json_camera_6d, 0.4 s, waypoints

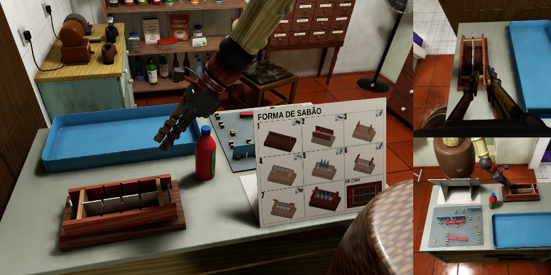R -103 8 757, -62 70 36, -22 -59 77, 15. Base. Camera 678, 1 -79 -61
{"arm": {"position": [-0.103, 0.008, 0.757], "rotation": [-0.755, -0.397, -0.522, -0.222, -0.595, 0.773], "gripper": 0.015}, "base": [0.000, 0.000, 0.000]}

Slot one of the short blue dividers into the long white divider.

{"arm": {"position": [0.012, -0.068, 0.792], "rotation": [-0.783, -0.364, -0.504, -0.227, -0.587, 0.777], "gripper": 0.015}, "base": [0.000, 0.000, 0.000]}
